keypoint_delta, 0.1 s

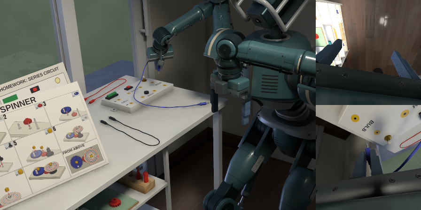R -41 719 2007, -11 83 54, -97 2 -23, 11. L 174 609 1244, 0 100 0, 63 0 -78, 110. Base. Camera 1615, -3 41 91, 100 6 0

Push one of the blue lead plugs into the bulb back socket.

R493514510486500497505498503 L500500500 B500500500
